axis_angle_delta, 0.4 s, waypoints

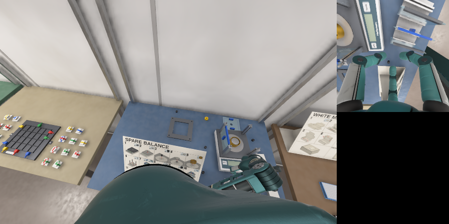R 121 -393 193, -1 0 -100, -58 81 1, 36, tips 0 -26 153, 23 13 152, -23 13 152. Base. Camera 99 -22 875, 56 -18 -81, -30 -95 0

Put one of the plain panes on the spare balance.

position: -5.6 2.0 -4.4; rotation: -0.01 -0.04 -1.00 16.0; gripper: 3.6; thumb: 0.0 0.0 0.0; index: 0.0 0.0 0.0; middle: 0.0 0.0 0.0
base: 0.0 0.0 0.0
